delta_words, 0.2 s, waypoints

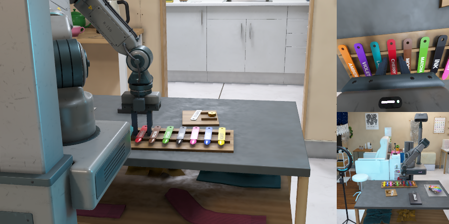R -89 487 1350, 0 100 0, 99 0 -14, 32. Base. Camera 508, -1 30 95, 100 2 0

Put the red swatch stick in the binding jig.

R up 4 tipaway 0 B500500500
